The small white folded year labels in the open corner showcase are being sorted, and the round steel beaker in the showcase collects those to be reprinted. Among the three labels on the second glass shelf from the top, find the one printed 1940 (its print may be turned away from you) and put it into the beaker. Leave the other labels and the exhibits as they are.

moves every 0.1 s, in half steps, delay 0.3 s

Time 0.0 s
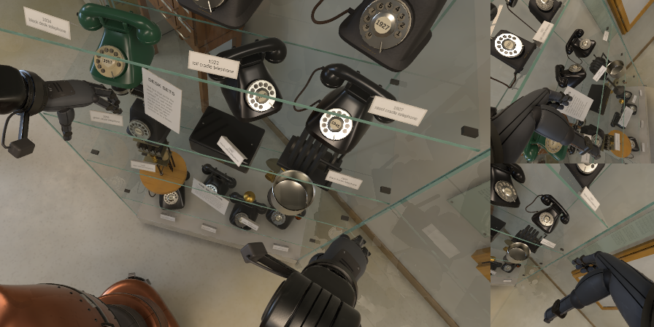C567 R538629265500600500577500564081t513490603i518589604m503590605r489590602e472568189 L439637325501600501422501437081t513510603i518411604m503411605r489410602e360559273

hold
R500502500 L500502500
R500508500e500508500 L500508500e500508500
R500516500e500518500 L500516500e499518498
R499522498e499526498 L499524498e499526498
R499528498e499532498 L500530500e499532498
R500536500e500538500 L500536500e500538500
R500544500e501542502 L500544500e501540502
R500552500e501542502 L500550500e503542503
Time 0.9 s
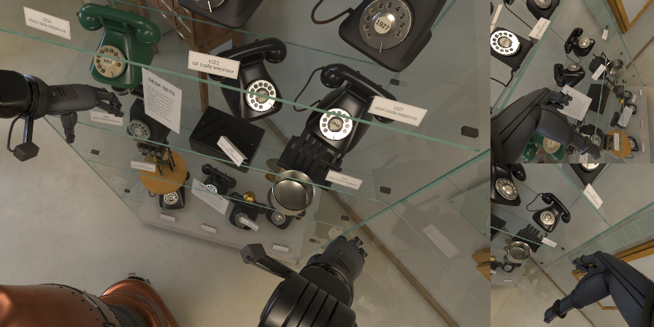C567 R538633265500600500577500564081t513490603i518589604m503590605r489590602e472573189 L439641325501600500422501437081t513510603i518411604m503411605r489410602e360564273

R500548500e501542502 L500548500e501542502
R500544500e500542500 L499544498e500542500
R499540498e500542500 L499542498e500542500
R499540498e500540500 L499540498e500542500
R498540501e500540500 L500540500e500540500
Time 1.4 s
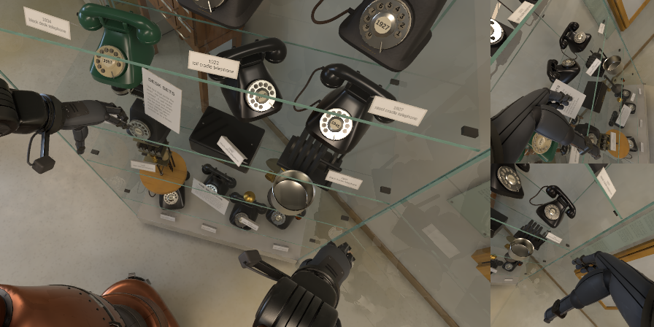C567 R538646265500600500577500564081t513490603i518589604m503590605r489590602e472585189 L439654325501600500422501437081t513510603i518411604m503411605r489410602e361576273

R498538501e500540500 L500538500e500540500
R500540500e500540500 L500538500e500540500
R499538498e500540500 L499538498e499540498
R499540498e500540500 L499542498e500540500
R500540500e500540500 L500540500e500540500
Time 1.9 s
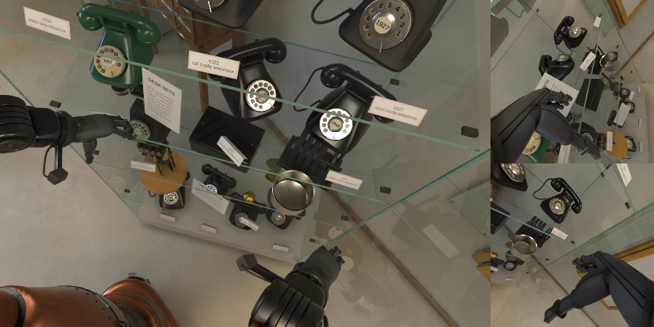C567 R538657265500600500577500564081t513490603i518589604m503590605r489590602e472596189 L439666325501600500422501437081t513510603i518411604m503411605r489410602e361587273

R500538500e500540500 L500538500e500540500
R500536500e499540498 L500536500e499540498
R499540498e500540500 L500538500e500540500
R499540498e500540500 L499538498e500540500
R500540500e500540500 L499542498e500540500
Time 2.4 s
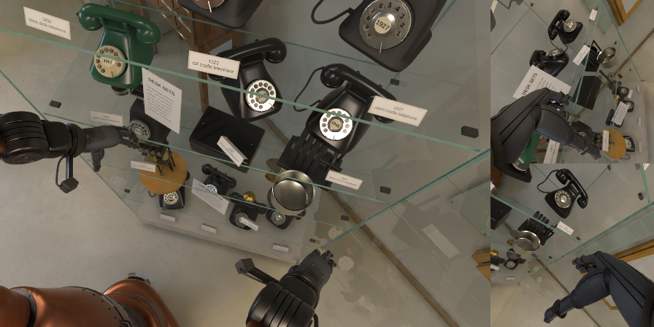C567 R538670265500600500577500564081t513490603i518589604m503590605r489590602e472607189 L439678325501600500422501437081t513510603i518411604m503411605r489410602e361599273

R500538500e500540500 L500540500e500540500
R500540500e500540500 L500540500e500540500
R500536500e500540500 L500536500e499540498
R499540498e500540500 L500540500e500540500
R499540498e500540500 L500540500e500540500
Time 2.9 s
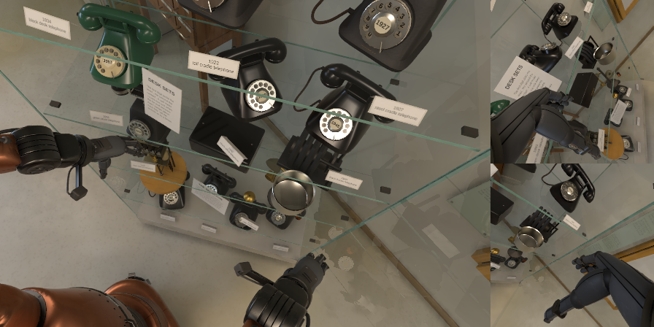C567 R538680265500600500577500564081t513490603i518589604m503590605r489590602e472618189 L439688325501600501422501437081t513510603i518411604m503411605r489410602e361610273

R500538500e500540500 L499538498e499540498
R500538500e500540500 L499538498e499540498
R500540500e500540500 L500540500e500540500
R500540500e500540500 L500540500e501540502
R500538500e500540500 L500538500e500540500
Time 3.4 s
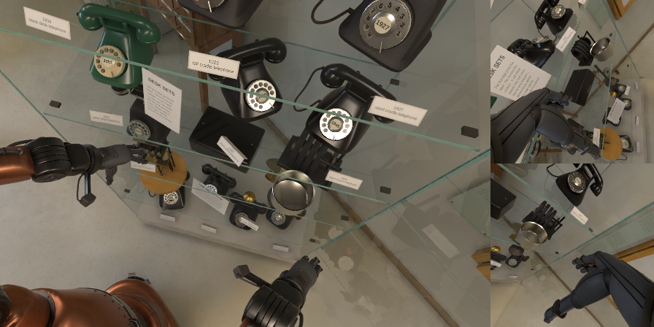C567 R538691265500600500577500564081t513490603i518589604m503590605r489590602e472629189 L439699325501600501422501437081t513510603i518411604m503411605r489410602e361621273

R500536500e499540498 L500536500e499540498
R499532498e499540498 L500532500e497540497
R499526498e499536498 L500526500e496538495
R500518500e499526498 L499518498e497526497
R500510500e500512500 L499510498e499512498
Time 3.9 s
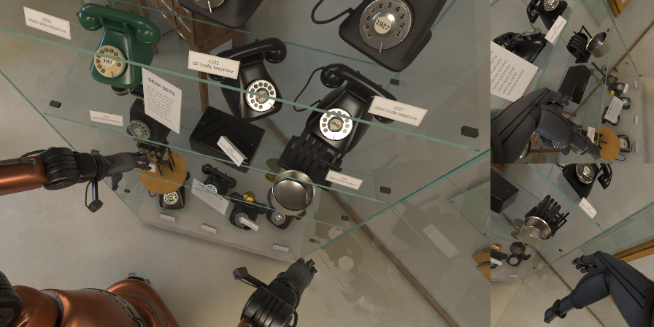C567 R538703265500600500577500564081t513490603i518589604m503590605r489590602e472641189 L439710325501600501422501437081t513510603i518411604m503411605r489410602e360632273

hold
hold
R500500500
hold
hold
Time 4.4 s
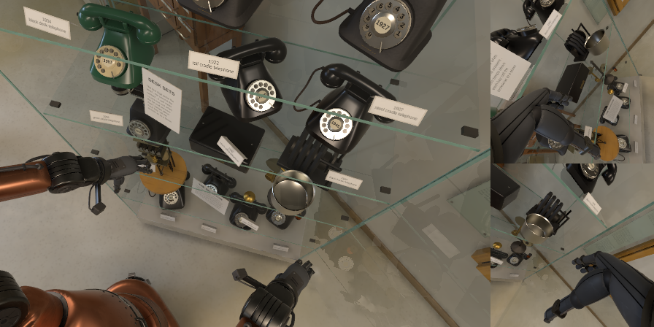C567 R538705265500600500577500564081t513490603i518589604m503590605r489590602e472644189 L439713325501600501422501437081t513510603i518411604m503411605r489410602e360636273

L514486498502500499500t500491501i500509501m500509500r500510500
L532472494503502497500t500489501i500512501m500512500r500512500
L546462490503502495500t500488501i500513501m500512500r500512500
L555454490503502495500t500497500i500501500m500501500r500505500
L565446490505504493500t500486500i500506500m500503500r500505500
L573444490506502492500t500496500i500501500
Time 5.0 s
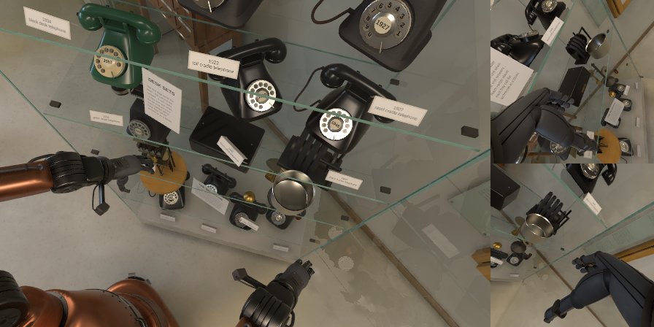C567 R538705265500600500577500564081t513490603i518589604m503590605r489590602e472644189 L447707324503600502422504438064t513499605i518424606m503422605r489422602e362636273

L580444495508500491500t501484500i500509500m500507500
L581446500508500491500t500499500i500501500m500501500
L583452505509500489500t500504500m500502500
L586456508511498488500
L585462514511496488500
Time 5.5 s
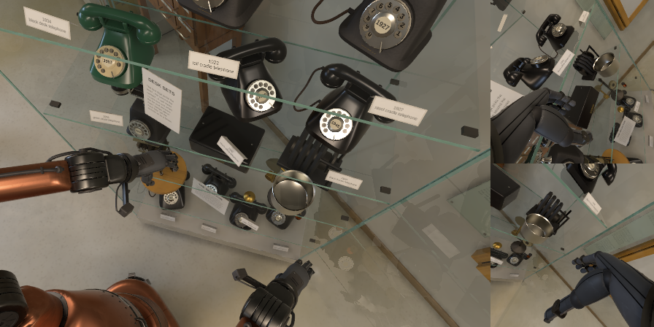C567 R538705265500600500577500564081t513490603i518589604m503590605r489590602e472644189 L466693323510599508422513439048t513488605i518429606m503426605r490426602e370637278

L585468520511496488500i500499500
L578476523511494488500
L569484526510494487500
L558490525508494488500
L548494522509494489500
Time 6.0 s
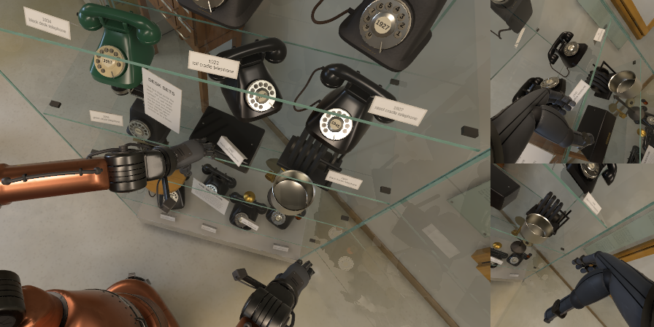C567 R538705265500600500577500564081t513490603i518589604m503590605r489590602e472644189 L490683328520596518426527438056t513495605i518426606m503426605r490426602e387641285

L537496519506496492500
L526498515505498493500
L513500510
L504500502502498499500
L500498500
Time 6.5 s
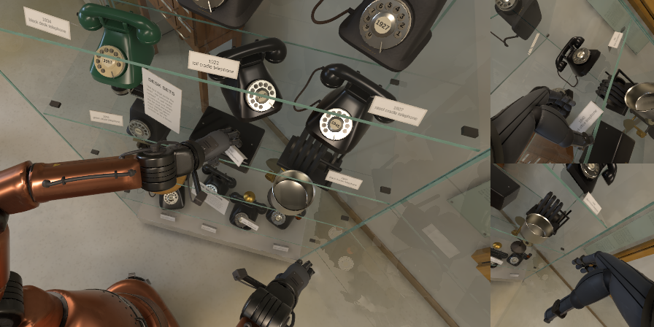C567 R538705265500600500577500564081t513490603i518589604m503590605r489590602e472644189 L502681334527593525431537437057t513495605i518426606m503426605r490426602e398644286

hold
L500502500t500498500i500502500m500502500r500502500
L503514503t500494500
L505526506500502500500t500498500
L505532506t500493500i500504500m500503500
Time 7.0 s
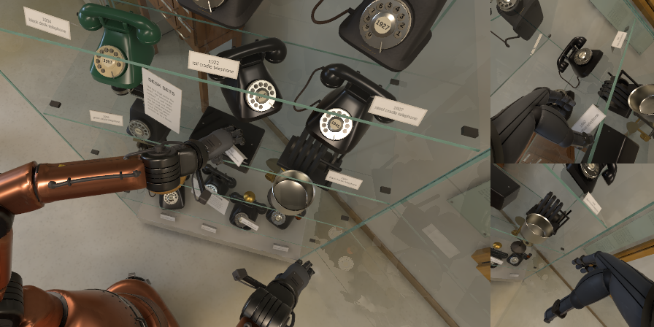C567 R538705265500600500577500564081t513490603i518589604m503590605r489590602e472644189 L503681334528593526432538437056t513495605i518426606m503426605r490426602e398645286

L503530503t500501500i500499500m500501500
L500522500i500499500
L499514498m500499500
L500508500
hold
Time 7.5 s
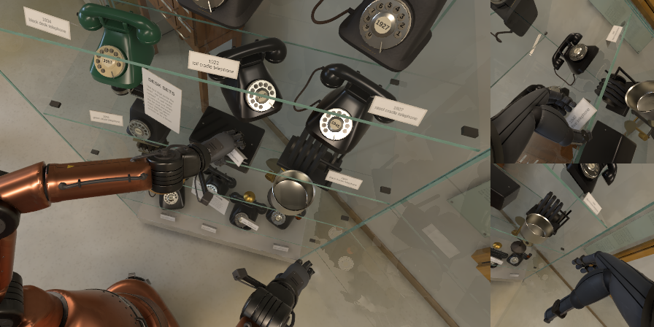C567 R538705265500600500577500564081t513490603i518589604m503590605r489590602e472644189 L504689335528593526432538438050t513491605i518428606m504429605r490428602e400646287

hold
L499498498
hold
hold
hold
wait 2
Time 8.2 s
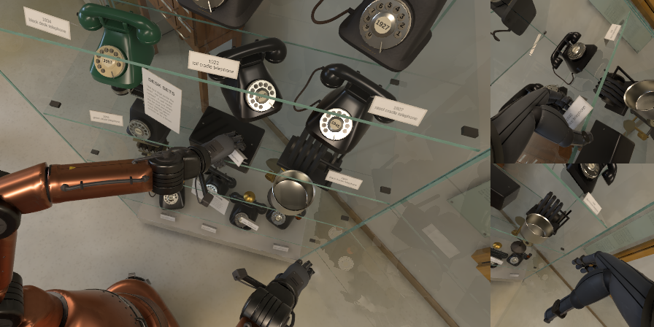C567 R538705265500600500577500564081t513490603i518589604m503590605r489590602e472644189 L504690335528593526432538438052t513493605i518428606m503428605r490428602e400646287

L496498498t500497500i500503500m500505500r500505500
L495498497
Lt500497500i500504500m500505500r500505500
Lt500496500i500504500m500505500r500505500
L499500498i500504500m500505500r500505500
Lt500496500i500505500m500505500r500505500
Lt500496500i500505500m500505500r500505500
Lt500496500i500506500m500505500r500505500
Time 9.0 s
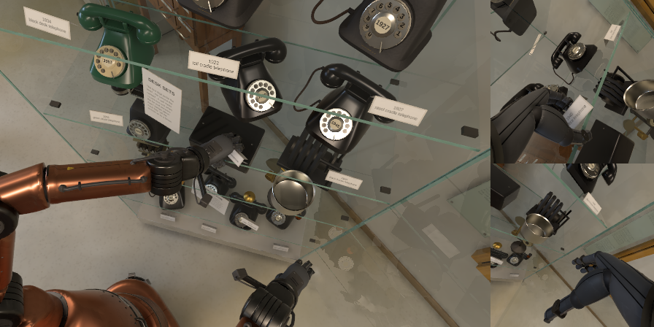C567 R538705265500600500577500564081t513490603i518589604m503590605r489590602e472644189 L503690335528593526432538438043t513489605i518432606m504435605r490434602e400645287

Lt500495500i500506500m500505500r500505500
Lt500495500i500507500m500505500r500505500
Lt500495500i500507500m500505500r500505500
Lt500499500i500507500m500505500r500505500
Li500507500m500501500r500505500
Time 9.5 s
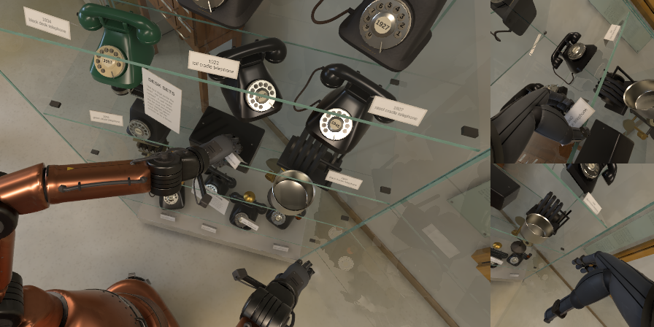C567 R538705265500600500577500564081t513490603i518589604m503590605r489590602e472644189 L503690334528593526432538438028t513483605i518441606m504443605r490442602e399645287

Lt500494499i500503499m500501499r500506500
L500500500t500488497i500503498m500501499
Lt501483496i500505497m500503498r500502499
L500498500m500503499r500503499
L500496500t500487497
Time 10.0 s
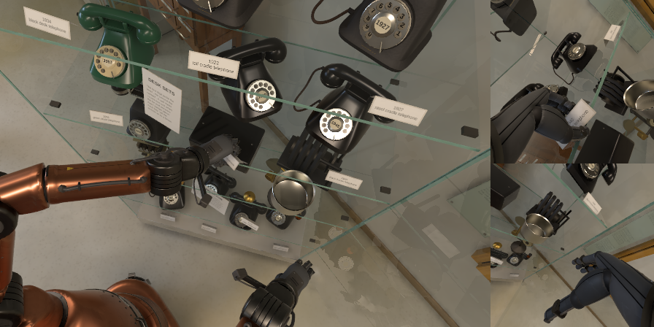C567 R538705265500600500577500564081t513490603i518589604m503590605r489590602e472644189 L503689334528593526432538438024t513483605i518447606m504446605r489448603e399645287

L500492500500500500500i500503499
L500488500t500490498i500502500m500501500
L500484500t499492498r500501500
L500482500
L499480498t499494499i500503500m500502500
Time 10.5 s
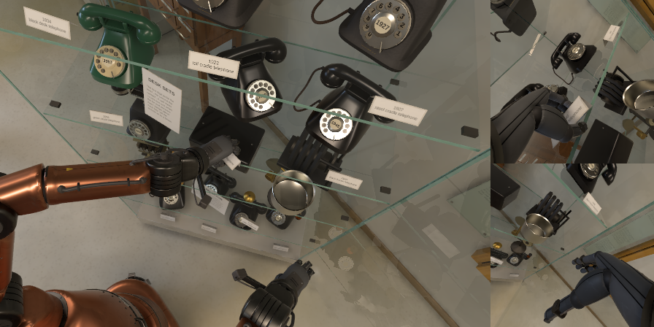C567 R538705265500600500577500564081t513490603i518589604m503590605r489590602e472644189 L503688334527593525431537438011t515474603i518452603m504449604r489451602e399645287

L497480497t500499500i500502500m500501500
L499480498t500503501i500501500m500500501
L500484500t501501501i499502500
L500492500t501501501i499501500
Lt501499500m500501500
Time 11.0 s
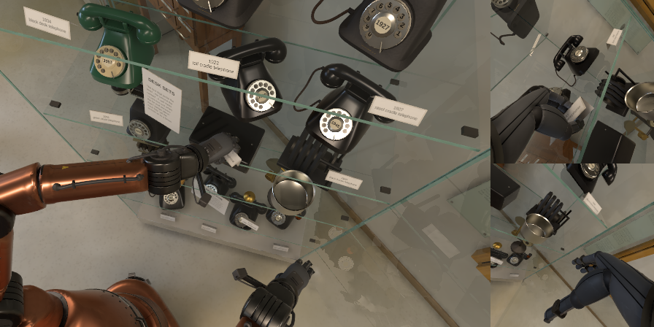C567 R538705265500600500577500564081t513490603i518589604m503590605r489590602e472644189 L503684333527593526431538438006t513470603i518452604m504450604r489451602e399645286

Lt501497500i500502500m500502500
L499498498
L499500496
L496504480501502502500t500497499i500504499m500501500
L495510460505502503500
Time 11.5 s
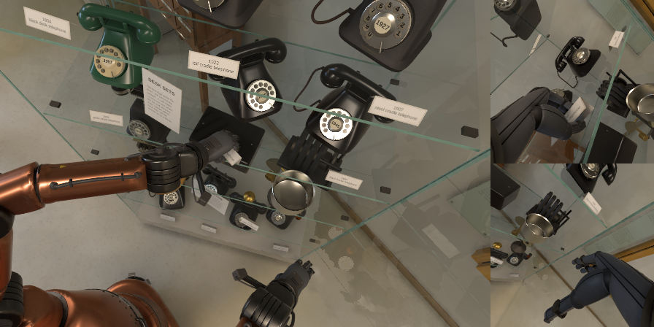C567 R538705265500600500577500564081t513490603i518589604m503590605r489590602e472644189 L503683333528593526431538438008t514472604i517452605m504451605r489452602e398645286

L499522446507502502500
L509538440504502502500
L526554444501500502500
L541568452500496500500
L551576464497494500500
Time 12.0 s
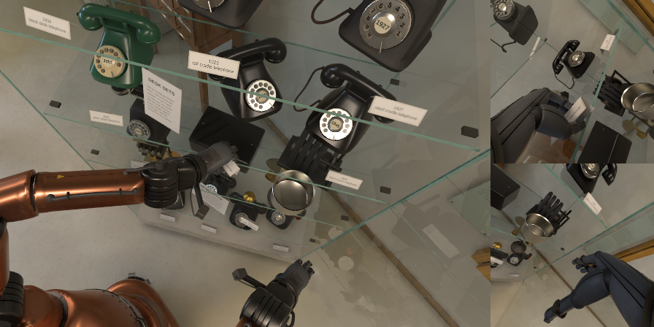C567 R538705265500600500577500564081t513490603i518589604m503590605r489590602e472644189 L503686324527592528430539440007t514472604i517453605m504452605r489452602e398642282

L557578475495492497500
L561576485492492496500
L562576492490492495500
L565574500491490492500
L566570507490490488500
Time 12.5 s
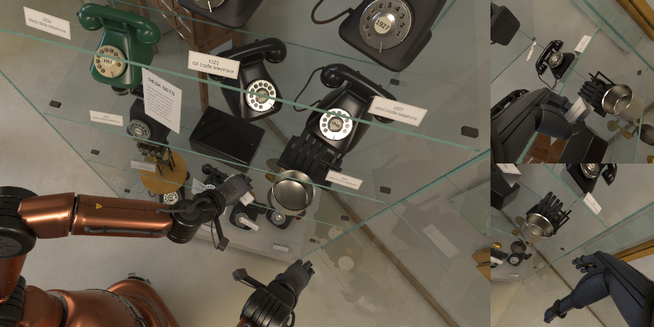C567 R538705265500600500577500564081t513490603i518589604m503590605r489590602e472644189 L517708314526593526434537435007t514472604i517453605m504452605r489452602e415650280

L568566516486490483500
L569560526485490479500t501497500i500504499m500501500
L567550535484490475500t501495499
L563540541482490473500t501494498i500505498
L555528540484490475500t501493498i499506498m500501499r500501500
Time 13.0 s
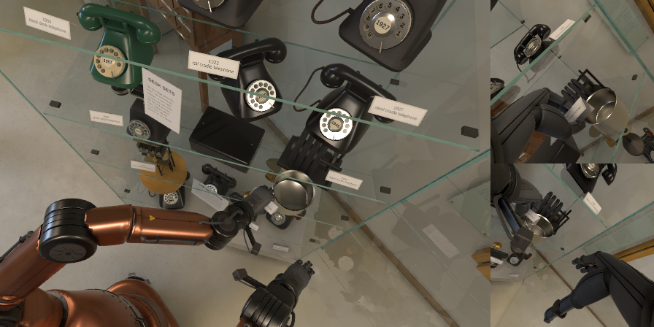C567 R538705265500600500577500564081t513490603i518589604m503590605r489590602e472644189 L535726316534592519443536426007t514472604i517453605m504452605r489452602e434668281

L544520536486492478500t501492498m500501499
L533512532489494481500t501494498
L527508529490496482500t501498500i500503499m500499501
L521504522493496485500t501499500
L514502517495498491500
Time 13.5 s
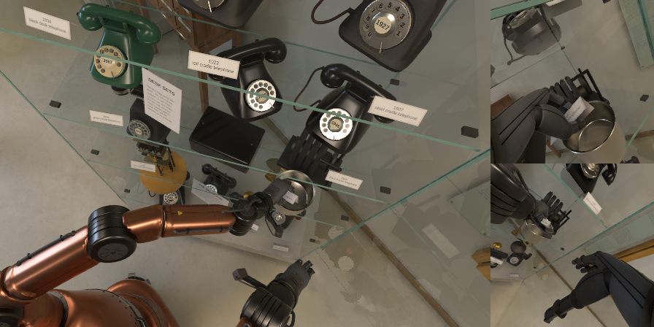C567 R538705265500600500577500564081t513490603i518589604m503590605r489590602e472644189 L551735326552585509458535416004t514471604i517454605m504454604r489452602e442688284

L508500509498500494500i500502499
L503500503t500497499
hold
hold
L503516500496500495500
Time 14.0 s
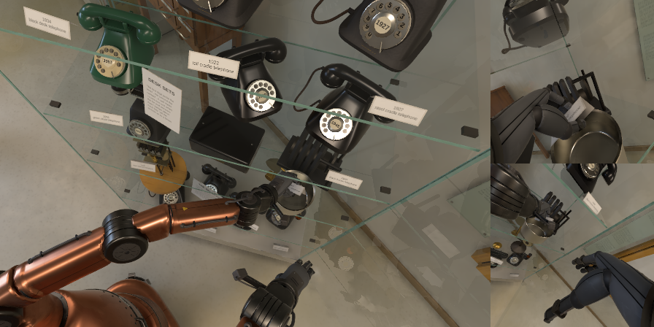C567 R538705265500600500577500564081t513490603i518589604m503590605r489590602e472644189 L555735330560580506463534414006t514472604i517454605m504453605r489452602e444696284

L508536501491500492500
L512546505489502491500
L512548508488504489500
L509544508488504489500
L507534505489504491500
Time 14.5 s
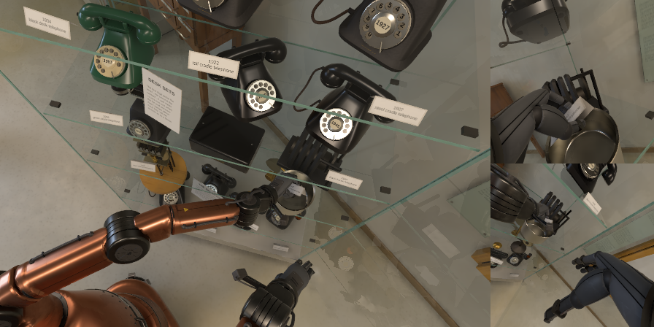C567 R538705265500600500577500564081t513490603i518589604m503590605r489590602e472644189 L557742330564577501464531412006t514472604i517454604m504453605r489452602e445703284

L505524503494504492500e502556487
L503516503496502495500e504548480
L498510504497500497500e502528490
Le502510496
hold
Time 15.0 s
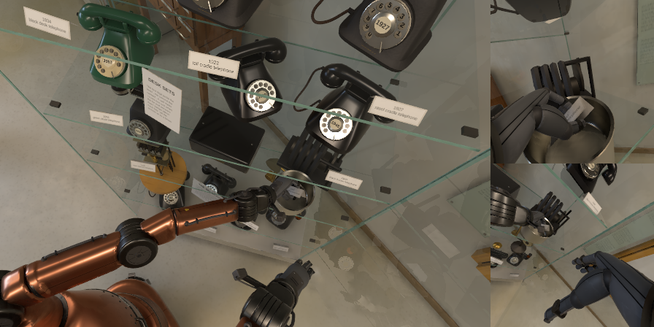C567 R538705265500600500577500564081t513490603i518589604m503590605r489590602e472644189 L559750332570571493463527411006t514472604i517454604m504453605r489452602e447719282

hold
hold
hold
Lt500499500i500501500
L499498498t499500500i500501500e499492508
L499496498t500502500i500498500m500498500r500498500e498486513
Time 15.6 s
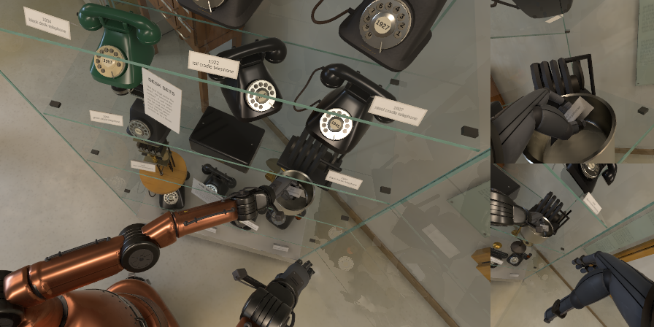C567 R538705265500600500577500564081t513490603i518589604m503590605r489590602e472644189 L559751332570571493464527411006t514472604i517454604m504453605r489452602e447720282

L499492498t500504500i500496500m500495500r500495500e497476515
L496482498503500503500t500511500i500488500m500486500r500489500e496456517
Re499506498 L493470498506498508500t500521500i500477500m500482500r500479500e495444512
L492454494512496511500t499516500i500481500m500485500e494436505
L489444491514496514500t499510500m500488500r500487500
